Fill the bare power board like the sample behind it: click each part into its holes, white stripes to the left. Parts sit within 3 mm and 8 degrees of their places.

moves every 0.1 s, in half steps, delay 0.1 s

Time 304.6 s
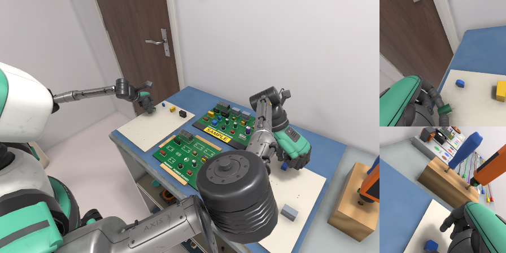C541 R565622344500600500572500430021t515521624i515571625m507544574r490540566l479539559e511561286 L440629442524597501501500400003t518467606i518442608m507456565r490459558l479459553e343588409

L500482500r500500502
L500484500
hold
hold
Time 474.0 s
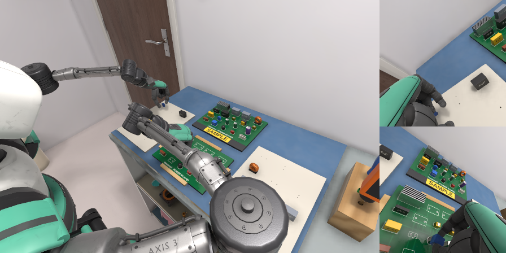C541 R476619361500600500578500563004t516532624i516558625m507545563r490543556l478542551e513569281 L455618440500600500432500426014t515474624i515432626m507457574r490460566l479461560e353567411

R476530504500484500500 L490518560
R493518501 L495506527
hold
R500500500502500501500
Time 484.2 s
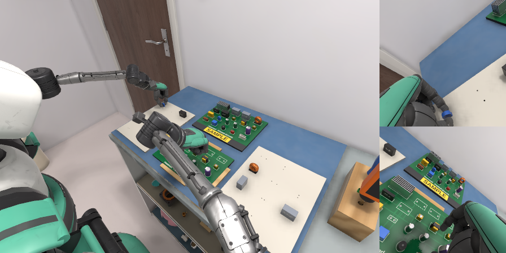C541 R496613346501600502569498572023t515520625i515573626m506543574r490541566l479539560e513570246 L453627451499600501432500426001t515467624i516445626m507456574r490460566l479461560e354570411

R608506431498500499500 Lt500495500i500502499
R607508429 Lt500496499i501506498
R609508429498500499500 Lt500492497i501511496m500500498r500500498l500500498
R608510431497500501500 Lt501488495i503516494m500500497r500500497
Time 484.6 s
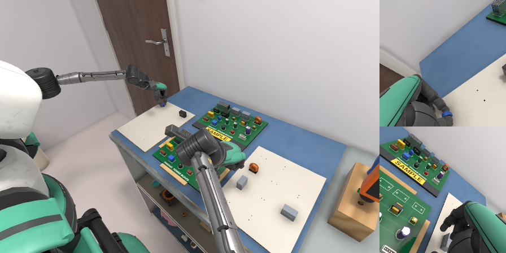C541 R519615331501600501569499572022t515520625i515572625m506543574r490541566l479539560e505572226 L453627451499600501432500426000t515465625i517446626m507456574r490460566l479461560e354570411

R608510431 Ll501500497
R607512430 L500500500t501487496m500500497r500500497l501499497
R604512431 Li500515494m500500497r500500497
R590514440498500499500 Lm500500497r500500497l500500498
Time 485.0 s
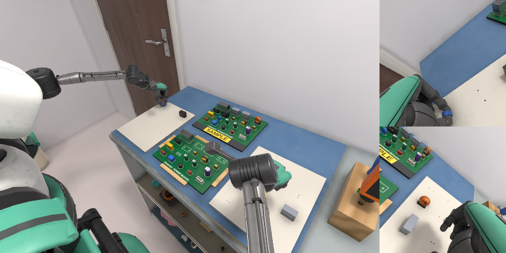C541 R541617317500600500569500572022t515520625i515572625m506543574r490541566l479539560e499572217 L453627451499600501432500426000t516464624i520447626m507456570r490460562l479461556e354570411

R566512457 Lm500500497r500500497l500500498
R537508476
R514502489 Lt502488496m500500497r500499497l500499498
hold
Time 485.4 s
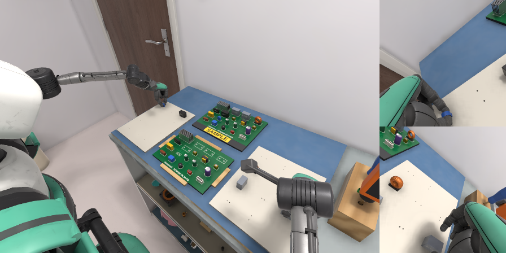C541 R553619309500600499569500572022t515520625i515572625m506543574r490541566l479539560e498572216 L453627451499600501432500426000t515464624i516447626m507456567r491460559l479460554e354570411

Lm500500497l500499498
hold
Lm500499498r499499499
hold
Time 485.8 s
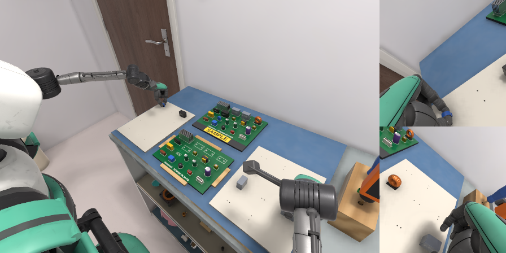C541 R553619308501600499569500572022t515520625i515572625m506543574r490541566l479539560e498572216 L453627451499600501432500426000t515464624i516447626m507456563r490459557l479459552e354570411

R497498501 Ll500499499
Lr500499499
hold
hold
R500516500502500501500t501507499i500497500 L500492500
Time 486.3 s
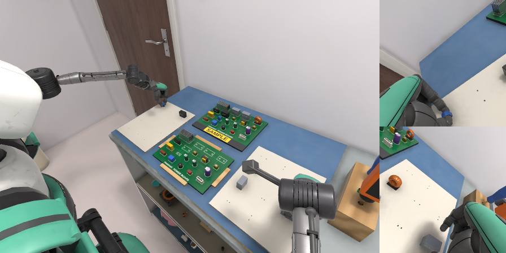C541 R553619309501600499569500572022t515520625i515572625m506543574r490541566l479539560e498572216 L453627451499600501432500426000t515464624i516447626m507455563r490458556l478458551e354570411

R500530500 L500484500
R498534499i500497500 L502470501
R498526499t500504500i500497500 L501460498
R500514500i500497500 L500462500
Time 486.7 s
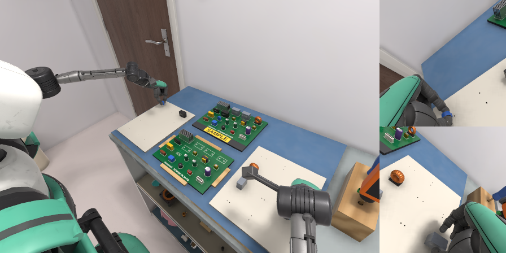C541 R553625309500600500569500572014t516527624i515569625m506543574r490541566l479539560e498572216 L453622451499600501432500426000t515464624i516448626m507455563r490458556l478458551e354568411

Rt500503500i500497500 L500472500
Rt500504500i500497500
Ri500497500 L500494500
Rt500503500i500497500
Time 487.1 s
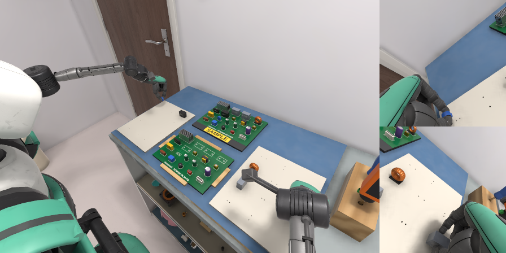C541 R553626309500600500569500572009t516531624i516566625m506543574r490541566l479539560e498572216 L453618451499600501432500426000t515464624i516448626m507455563r490458556l478458551e354567411

Rt500504500i500496500
Rt500499500
Ri500496500
Rt500503499i500498499
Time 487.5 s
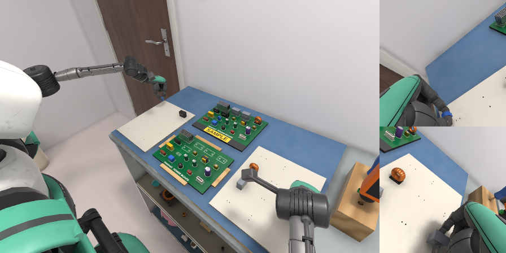C541 R553626309500600500569500572007t515531625i516563625m506543574r490541566l479539560e498572216 L453618451499600501432500426000t515464624i516448626m507455563r490458556l478458551e354567411

Rt500509498i500494498m500500498r500500498l500500498
Rt501514496i501491497m500500497r500500497l501500497
Rt501513496i502489496
Rm500500497r500500497l501501497
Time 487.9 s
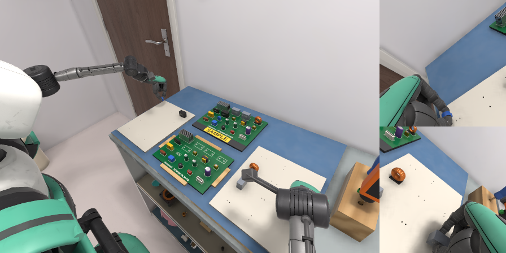C541 R553626309500600500569500572004t515534624i515562625m506543572r490541563l479539557e498572216 L453618451499600501432500426000t515464624i516448626m507455563r490458556l478458551e354567411

Rm500500497r500500497
Rm500500497l501500498
Rm500500497r500500497l500500498
R500496500 L503500490
R500488500m500500497r500501497l500500498 L507500472
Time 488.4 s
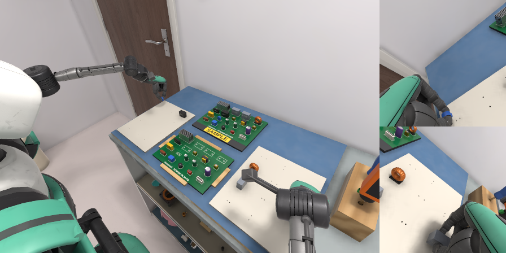C541 R553626309500600500569500572004t515534624i516562625m507543568r490540560l479540554e498572216 L453618451499600501432500426000t515464624i516448626m507455563r490458556l478458551e354567411

R500476500498500499500 L517500444
R500464500m500500497r500501498l500501498 L524498411499498502500e509490500
R500462500 L531498388e524488501
R500466500 L534498378e533490501
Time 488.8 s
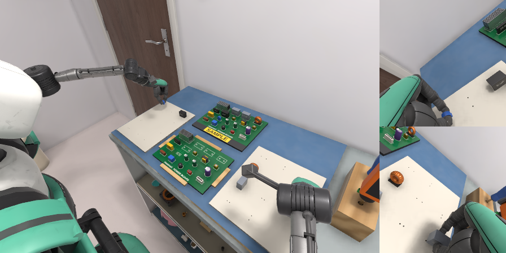C541 R553620309501600499569500572004t515534624i516562624m507543565r490541557l479540552e499572216 L457618437499600501433500426000t515464624i516448626m507455563r490458556l478458551e356566411

R500478500t501511497i501489497m500501498r499501499l500501499 L535500377497498501500e540490500
L535500377497496501500e552488499
L535500377e563486496
L535502377499496502500
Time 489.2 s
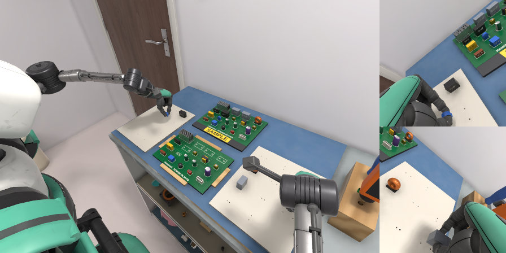C541 R553617309501600499569500572004t515534624i515562625m507544563r490542556l478542551e499572216 L465618412499600500434500424000t515464624i516448626m507455563r490458556l478458551e366564411

L537498378500496500500
R498500499 L535504377499496502500
L535506381499496502500e594492473
L533512385499494502500e595496467
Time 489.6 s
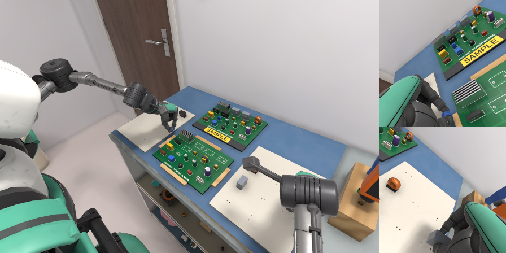C541 R553617309501600499569500572005t515534624i515562625m507544563r490542556l478542551e499572216 L472618386499600500437499423000t515464624i516448626m507455563r490458556l478458551e384563407

L526520408e575504471
L515526443500498500500e548510479
L505522476
L502512492
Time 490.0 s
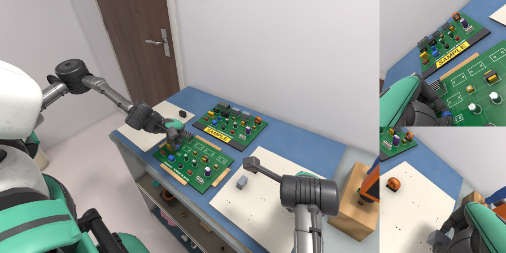C541 R553617309500600499569500572005t515534624i515562625m507544563r490542556l478542551e499572216 L477623370498600500439499421000t515464624i516448626m507455563r490458556l478458551e395564403

hold
hold
hold
L499502502500502500500
L499506502501506503500
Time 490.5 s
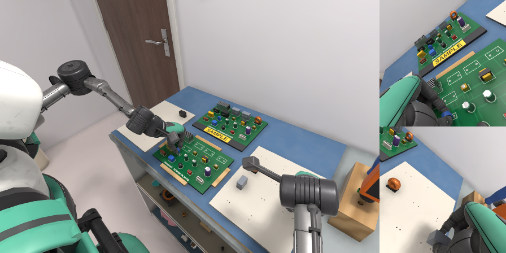C541 R553617309501600499569500572005t515534624i515562625m507544563r490542556l478542551e499572216 L477624369498600500439499421000t515464624i516448626m507455563r490458556l478458551e395564403

L499508502t503487496i503514495r500499500
L500506500
L500504500
L500504500
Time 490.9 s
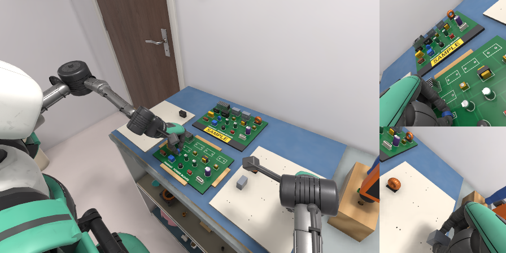C541 R553617309501600499569500572005t515534624i515562625m507544563r490542556l478542551e499572216 L477625369497600500437498423000t516464624i519448626m507455563r490457556l478458551e395565403

L500506500
L498508499
L498508499
hold
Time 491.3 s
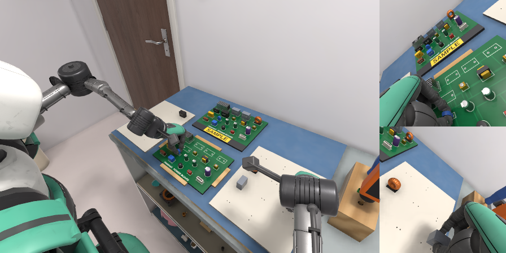C541 R553617309501600499569500572005t515534624i515562625m507544563r490542556l478542551e499572216 L477626369497600500437499423000t516464624i520448626m507455563r490457556l478458551e395565403

hold
L500500500
L499494502500496500500
L497492501502484496500t504487495
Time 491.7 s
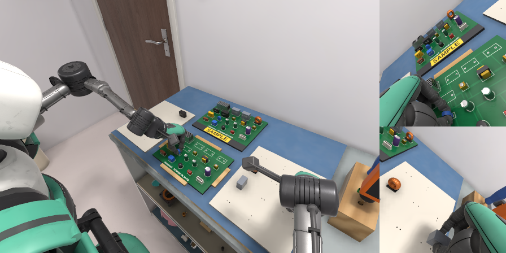C541 R553617309501600499569500572005t515534624i515562625m507544563r490542556l478542551e499572216 L477625369497600500437498422000t516464624i520448626m507455563r490457556l478458551e395565403

L496492500505474494500
L496494498504480496500
hold
L498500499500498500500
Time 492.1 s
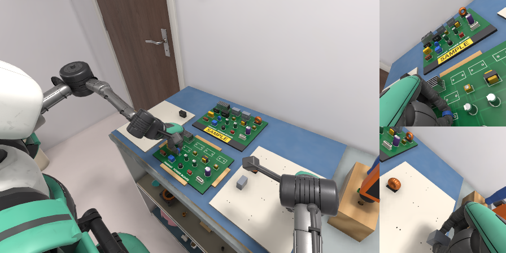C541 R553617309501600499569500572005t515534624i515562625m507544563r490542556l478542551e499572216 L477624370500600502448502415000t516464624i520448626m507455563r490457556l478458551e398565401

hold
hold
L500500500501500498500
L498502499503498499500
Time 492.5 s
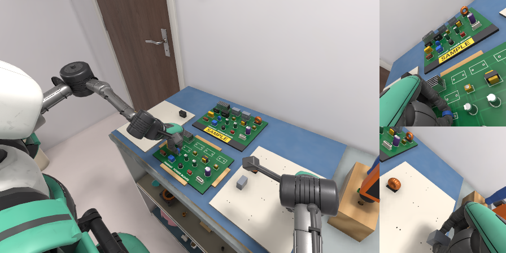C541 R553617309501600499569500572005t515534624i515562625m507544563r490542556l478542551e499572216 L477624369500600502448502415000t516464624i520448626m507455563r490457556l478458551e398565401

L498502499503498499500t504487496
L498502499
L500504500
L500506500
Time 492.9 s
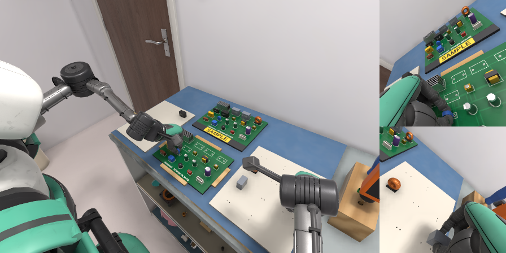C541 R553617309501600499569500572005t515534624i515562625m507544563r490542556l478542551e499572216 L476625369501600504449503414000t517464624i520448626m507455563r490457556l478458551e398565401

L500506500
L498508499
L498506499
hold
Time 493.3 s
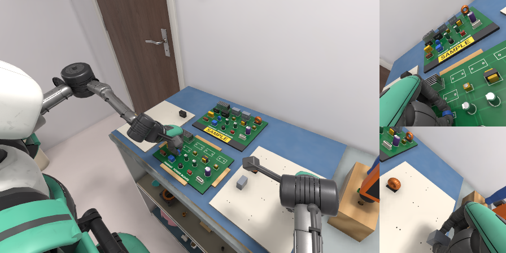C541 R553617309501600499569500572005t515534624i515562625m507544563r490542556l478542551e499572216 L476626369501600504449504414000t517464624i520448626m507455563r490457556l478458551e398566401

hold
L500500500t502494498i499508497
L500498500t499500500i500501500e501492498
Lt500501500i500499500
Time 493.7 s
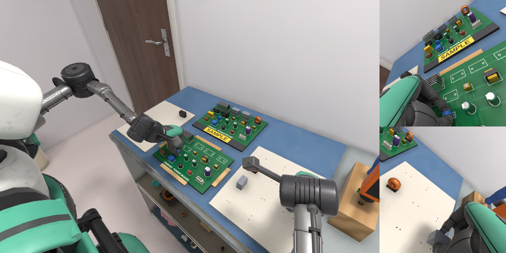C541 R553617309501600499569500572005t515534624i515562625m507544563r490542556l478542551e499572216 L476626369501600503449503414000t517465624i519447626m507455563r490457556l478458551e398565401

L500498500t500501500i500498500
L500498500t501502500i501498500
L500494500t501502500i501497500
L500484500t500505500i499492500m500501504r500501502l500501503
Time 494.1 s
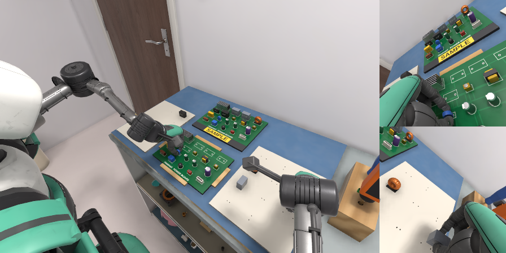C541 R553617309501600499569500572005t515534624i515562625m507544563r490542556l478542551e499572216 L477626369501600503449503414002t517467624i520445626m507455563r490457556l478458551e398565401

L498474499t499503500i498493499m500502507r500502506
L496474494t498501500i497495499m500502508r500501505l501502506
Rt500511497m500501500r500501499 L495480488t498498500i497499499m499500506r500501503
L493490483m499499504r500500502l500500503
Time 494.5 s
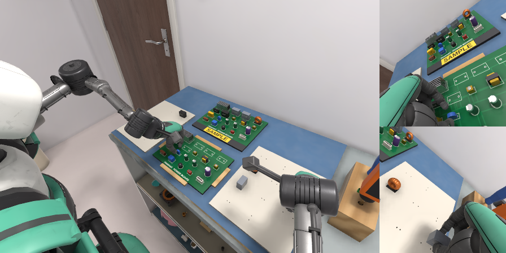C541 R553617309501600499569500572005t515534624i515562625m507545563r490542556l478542551e499572216 L476621368501600503449503414006t516469624i517438625m507457571r490459561l479460556e398563401

L491496482m500500502r500500502l500500502
L493502487m500500502r500500502l500500502
L496506494r500500502
L498516499r500500502
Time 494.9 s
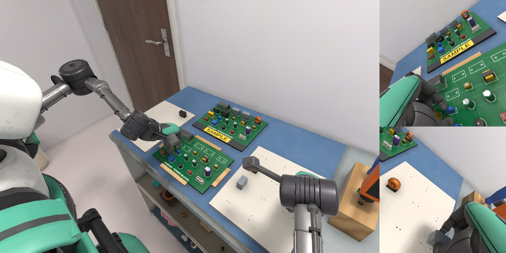C541 R553617309501600499569500572005t515534624i515562625m507545562r490543556l478542551e499572216 L475621366501600504449503414005t515468624i516438625m506457574r490459564l478460559e399563400

L496524500l500501501
L493530501r500501501
L491538500i499499501r500501501e499510502
L493538501
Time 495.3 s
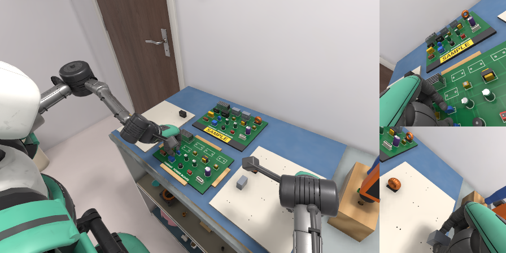C541 R553616308501600499569500572005t515534624i515562625m507545562r490543556l478542551e499572216 L475623366503600505449506414005t515468624i516439624m506457574r490460565l478461560e399564401

L493534501
L496514500
L500494500
L500490500i499499501
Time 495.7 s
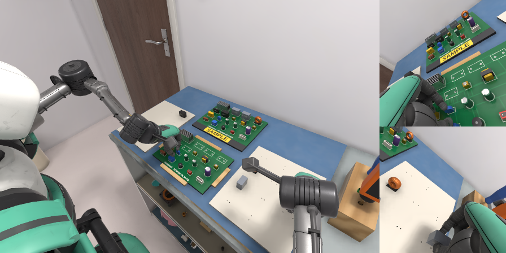C541 R553617309500600499569501572005t515534624i515562625m507545562r490543556l478542551e499572216 L475622366502600504449504414005t515468624i515439625m506457574r490460566l478461560e399563400

hold
hold
Li500501499
hold
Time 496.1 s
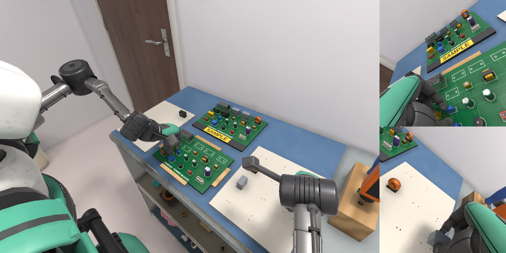C541 R553617309501600499569500572005t515534624i515562625m507545562r490543556l478542551e499572216 L474621366501600504449504414005t515468624i515438626m506457574r490460566l478461560e399563400

hold
L502500501
hold
hold
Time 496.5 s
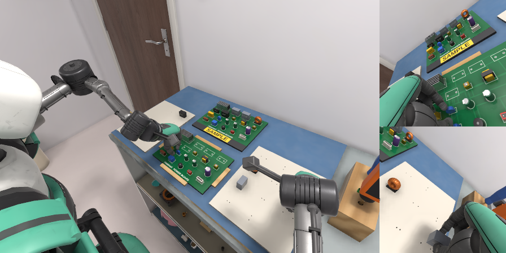C541 R553617309501600499569500572005t515534624i515562625m507545562r490543556l478542551e499572216 L475621366501600503449503414005t515468624i516439625m506457574r490460566l478461560e399563400

hold
R487494513 L501486503t500506500i499493500
R470490534498500499500 L503470513t500511500i499489500
R448490563 L504464542497504501500
R429492588501500498500 L503470573497508501500e450486524
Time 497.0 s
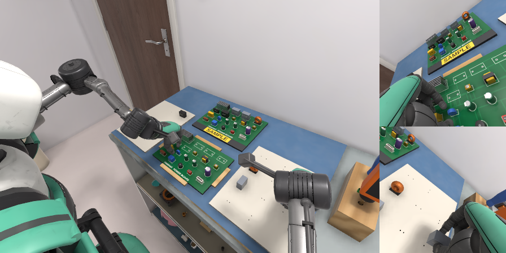C541 R549616313501600498569501572005t515534624i515562625m507545562r490543556l478542551e501572219 L475618368501600503449503414015t515475624i515432625m506457574r490460566l478461560e396561402

R416496601 L505482601497512501500e439492528
R412498604 L506492613497514501500
R414504605501500498500 L506500617498514499500
R414506605503500499500e537504595 L506506617498512499500
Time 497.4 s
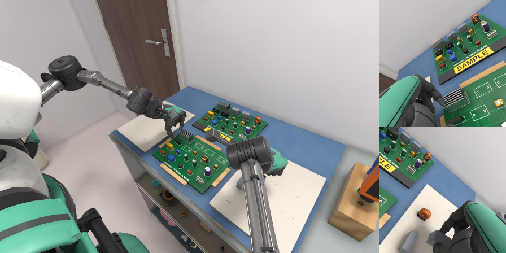C541 R532615334502600499569500572005t515534624i515562625m507545562r490543556l478542551e510574235 L477614388500600501441501419021t515479624i515428625m506457574r490460566l478461560e384562407

R415510603503500499500e531502603 L506510617498512499500
R416510601e525504611 L507514615498512499500
R417518599503500499500e515510617 L507516611500510500500
R422524593504500497500e506512608 L505518601500508500500
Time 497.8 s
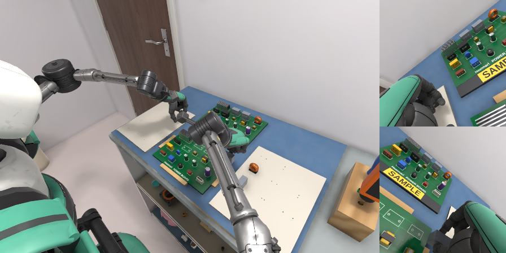C541 R515617355502600500569498572005t515534624i515562625m507545562r490543556l478542551e515575257 L478617413499600500434500424021t515479624i515428625m506457574r490460566l478461560e377565409

R443530565 L504514576
R469530536t502511496 L503512548
R489520513 L501506521
hold
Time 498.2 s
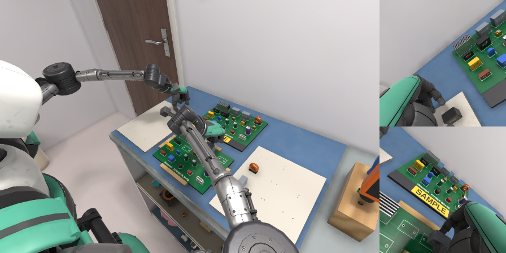C541 R505623368504600501569497572005t515534624i515562625m507545562r490543556l478542551e515577269 L479620427499600500432499426021t515479624i515428625m506457574r490460566l478461560e376567410

hold
R499500497
hold
hold
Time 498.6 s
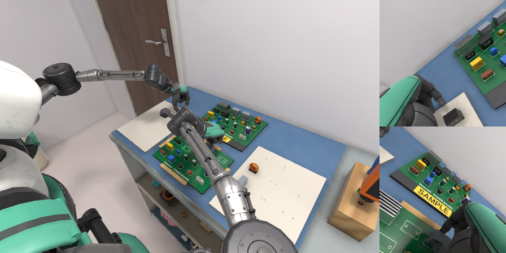C541 R505624368504600501569496572005t515534624i515562625m507545562r490543556l478542551e515578269 L479620427499600500432500426021t515479624i515428625m506457574r490460566l478461560e376567410

hold
R500498500
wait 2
R501498498503500499500
R501500498505500498500
R499502497504500497500
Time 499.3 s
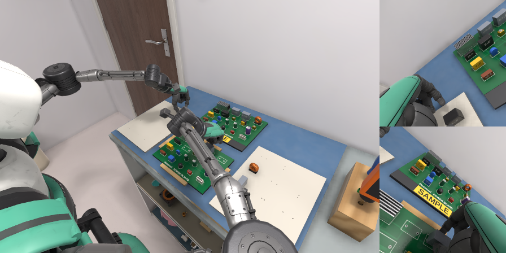C541 R505624368504600503569495572005t515534624i515562625m507545562r490543556l478542551e515578268 L479620427499600500433500426021t515479624i515428625m506457574r490460566l478461560e376567410

R498504499
R500504500
R500506500
R500508500
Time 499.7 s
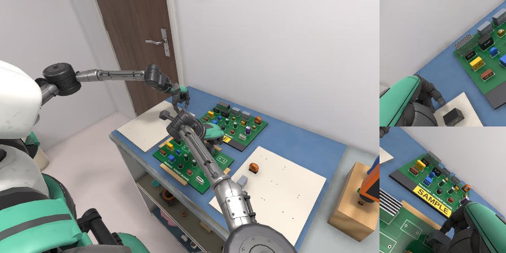C541 R505624368505600504569494572005t515534624i515562625m507545562r490543556l478542551e515578267 L479620427499600500433500426021t515479624i515428625m506457574r490460566l478461560e376567410

R500510500
R500510500
R500508500500500500500
hold
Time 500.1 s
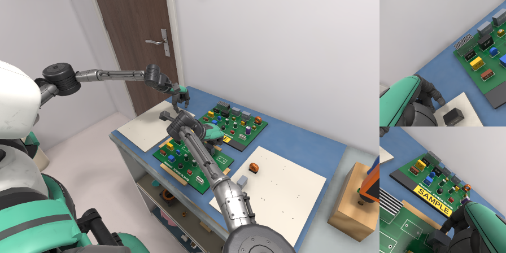C541 R505625368505600504569493572005t515534623i515562625m507545562r490543556l478542551e515579268 L479620427499600500432500426021t515479624i515428625m506457574r490460566l478461560e376567410

hold
R499512497t502521493i504479492m500499501r500500501l501500501
R499518497t504533484i507467483m500499502
R500524496t505538481i508463479m500500501
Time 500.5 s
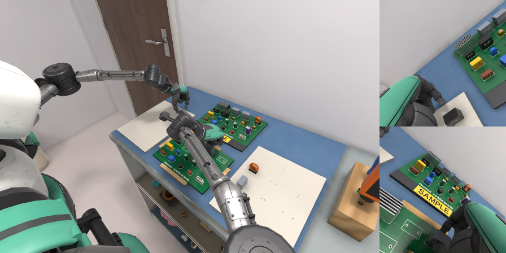C541 R505625368506600505569493572003t515535623i516562625m507544563r490543556l478542552e515579267 L478620427499600500432500426021t515479624i515428625m506457574r490460566l478461560e376567410

R500528496
R502532496i508462479m500501499r500500499l500500499
R502534496t505537479i508463479
R502532496
